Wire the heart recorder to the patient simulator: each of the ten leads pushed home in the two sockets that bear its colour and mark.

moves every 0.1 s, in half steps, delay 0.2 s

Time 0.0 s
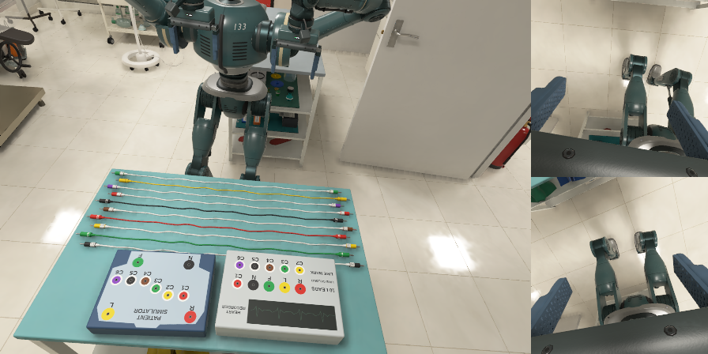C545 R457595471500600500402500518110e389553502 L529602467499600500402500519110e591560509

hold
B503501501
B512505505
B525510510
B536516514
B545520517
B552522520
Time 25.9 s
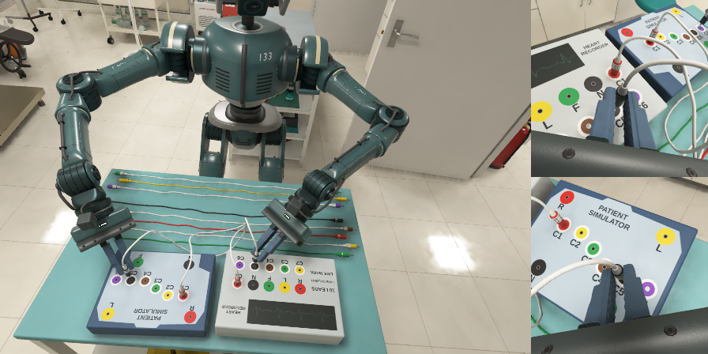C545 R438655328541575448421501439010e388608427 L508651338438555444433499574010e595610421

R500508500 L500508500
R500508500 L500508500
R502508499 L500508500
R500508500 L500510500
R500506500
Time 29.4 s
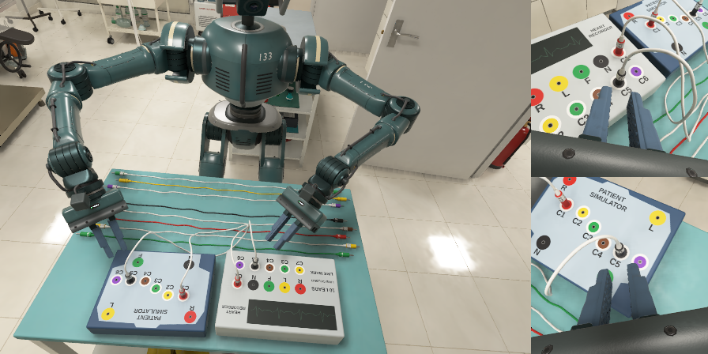C545 R431647338536580453424496435019e380602433 L518646347442563448436504577018e604604428

R458494590528474550500e495462512 L568490571524522441500
R459502592528474550500e495472512 L568498571524522441500
R458506590526474551500e497476509 L568504571523520439500
R458510590526474551500 L568508571523520439500
R461514591528474550500 L568514571523520439500
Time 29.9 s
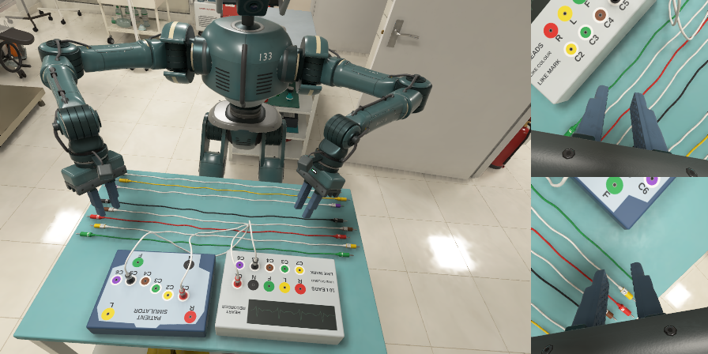C545 R420643361503598479446484418026e378591437 L536641366477593472457517589025e606591431

R461516591528476550500 L565520570524520441500e485476492
R462520589528476550500 L565526568524522441500
R462524587526474551500 L563532569523522439500
R463534584526474551500e506500492 L560542566521520439500
R466548581525476549500e512508484 L557556562521520444500
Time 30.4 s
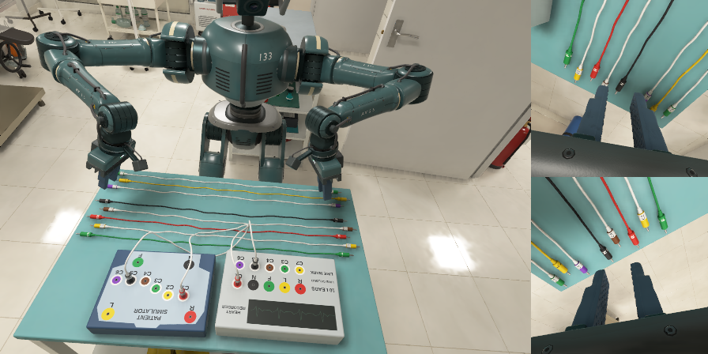C545 R409646386460592497474486404026e377588439 L554645386528596491484514598025e603584429

R474560566522482537500e513524479 L546568549518516455500
R485572540513490521500e514530477 L528576529511508474500
R491566519505496509500e513528481 L510566514505504488500
R496546507503498503500 L504548505
R501526502 L501526502
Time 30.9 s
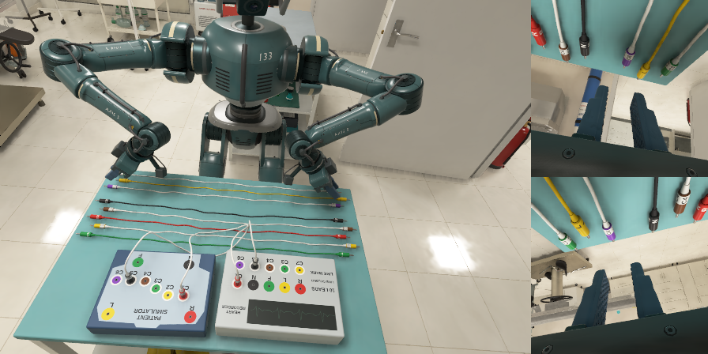C545 R401661404429571502496499400026e379592435 L567661400566575497503501600025e596589423

hold
hold
hold
R491504498500500500494 L508504500500500500494
R483510499 L516512499
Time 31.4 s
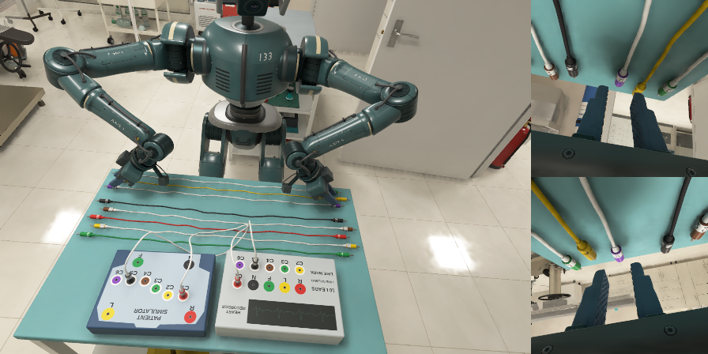C545 R401668405428569503497500400026e380595434 L568668400567574497504500600025e595593421

R482524501 L516524499
R488534502 L510534499
R494530500 L506530498
R498520501 L502520499
R500510500 L500508500
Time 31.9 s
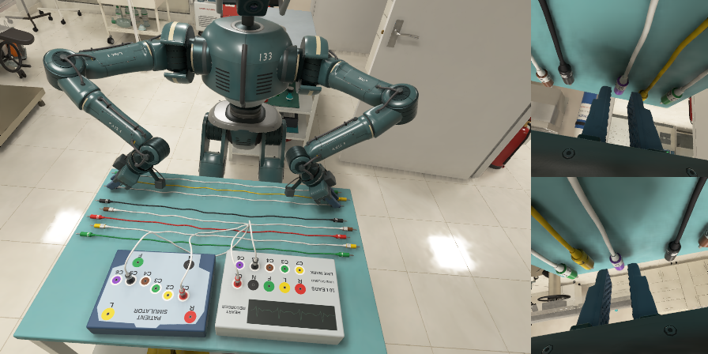C545 R398672405428569503497500400020e379597435 L571673400567574498504500600019e596596422

hold
hold
R500504500499500498481 L500506500501500502480
hold
hold
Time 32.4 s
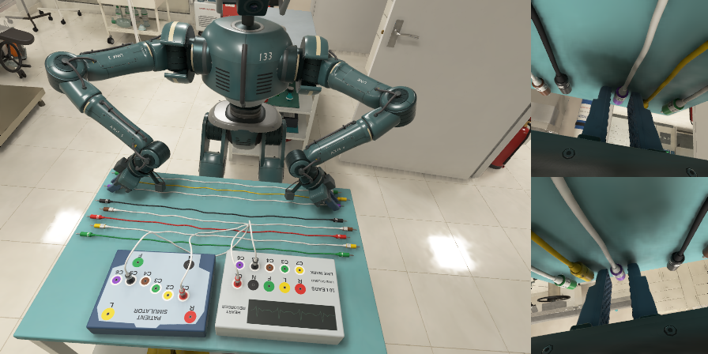C545 R397674405428569502497500400019e379598434 L571675400567574497504500600019e596597421

hold
hold
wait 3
R501490504 L499486498e501486502
R501472502 L497464497
R502442493498502494500 L491426492495494506500
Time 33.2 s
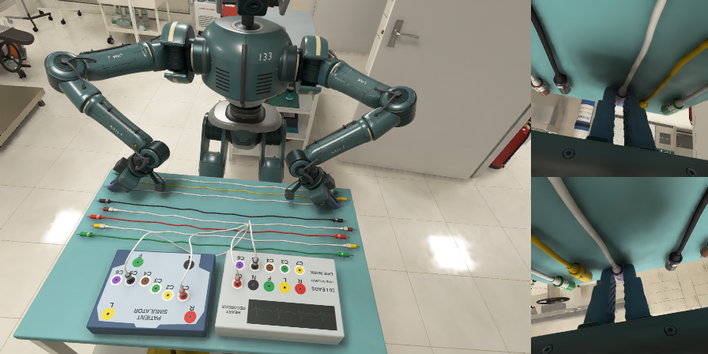C545 R398674405428569502497499400011e379598434 L571674400567574498504500600010e596597421

R507420488497504489500 L483400484490488514500
R510414478491510478500 L469394474481480527500
R513422467484516467500 L458404465474472539500e525458534
R516432457481518460500 L449418455470468545500e519468528
R518440449481516458500 L442430447468466545500e512480517
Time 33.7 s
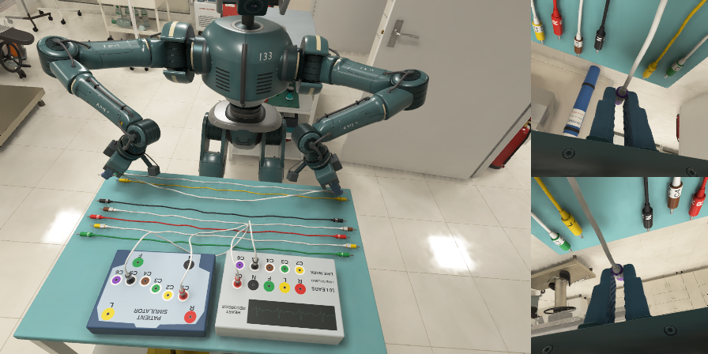C545 R399656401438578502491495401011e375591441 L565652396555584496492510599010e600587427

R521450437481518458500 L436444440468466547500e504490507
R523462430481518458500 L430456435468468547500e498494501
R524472428480518456500 L427466432468468545500
R525478425480518456500e501500498 L425470431466468546500
R526484421479518458500 L422476430466468548500
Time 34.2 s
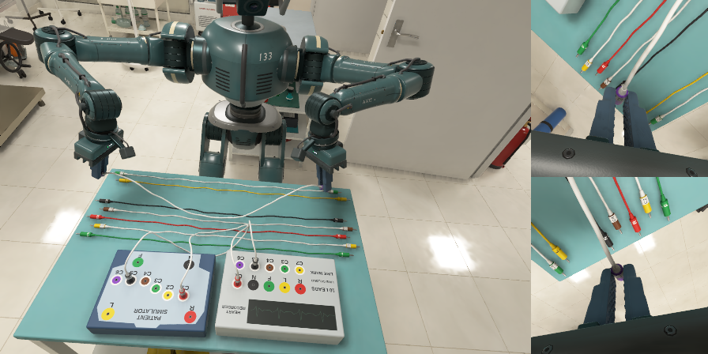C545 R405642385474596494471486406011e371587447 L548635380518596480453526584010e603581430

R528488420479518458500 L422482428466468548500
R528496420481518458500 L422488428468468545500
R528500420481518458500 L422492428468468545500
R528504420478518456500 L421496426466468548500e473518475
R530508420478518456500 L419500424468468545500e465522469
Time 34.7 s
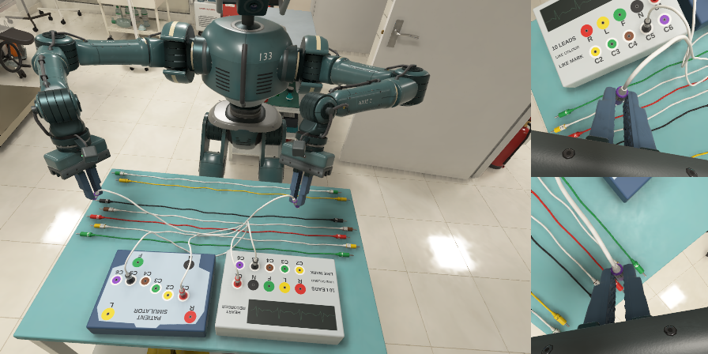C545 R412638364511597477449486415011e372590445 L527629361487587452420519557010e599584426

R536516414477520453500 L411506420474474537500e442530455
R543524408477520451500 L407518415481484527500e421534447
R544536411481516460500 L419548426489492512500e419536454
R545546422487512471500e535542458 L438576448e431542465
R541552442491506484500e538534461 L469588482e463548482
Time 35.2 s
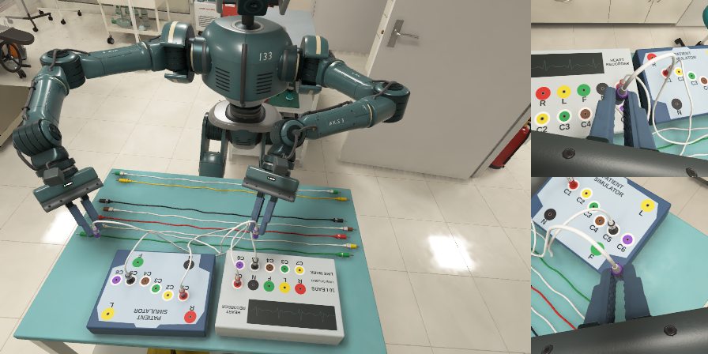C545 R421641340544577454431497428011e375598439 L504631339475567430406499533010e585591416

R532550461 L493582511e497540497
R523542480 L503560524
R514526490 L505534524500500500500
R505512496 L502514514
hold
